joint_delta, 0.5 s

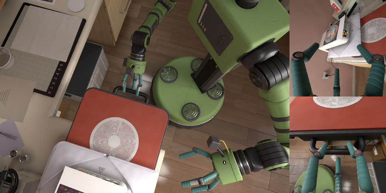R joints 2 24 -28 124 -147 58 -39, 442 -22 69, 54 62 -57, 84 -38 38, 58. L joints -10 57 47 139 -110 69 -7, 450 357 372, 92 -18 -35, -31 -88 -36, 102. Torso joints 702. Camera 516 239 1015, -12 -21 -97, -88 47 0

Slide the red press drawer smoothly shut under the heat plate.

R513482488468491489492460 L500500500499500499499500
